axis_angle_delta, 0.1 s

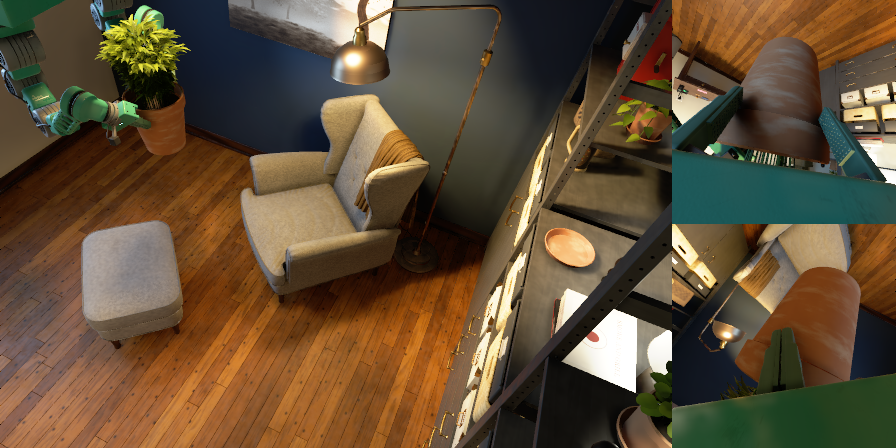R 431 -232 1430, 36 68 -64, -78 -16 -61, 0. L 358 -72 1436, 32 -55 -77, 87 49 2, 104. Base. Camera 1316 -1279 2413, -14 66 -74, 95 31 10

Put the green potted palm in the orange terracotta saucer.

right position: -0.1 1.1 0.5; rotation: 0.72 -0.14 0.68 2.1
left position: 0.4 -1.2 1.1; rotation: -0.90 -0.41 0.15 3.7; gripper: 10.0
base: 6.3 -2.1 0.8
